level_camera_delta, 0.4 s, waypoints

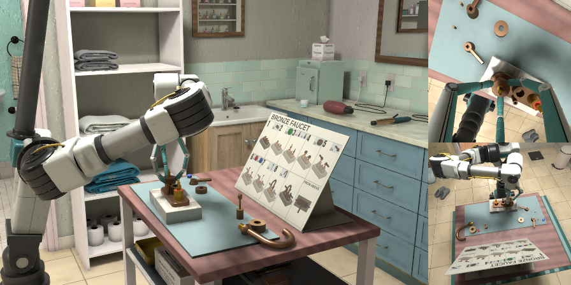R -148 479 1451, 0 100 0, 32 0 -95, 35, tips 0 -21 198, 22 13 199, -20 14 199. Base. Camera 581, 0 25 97, 100 1 0

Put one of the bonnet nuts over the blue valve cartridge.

R502502501500611500485t500521494i462484484m537483484 B500500500
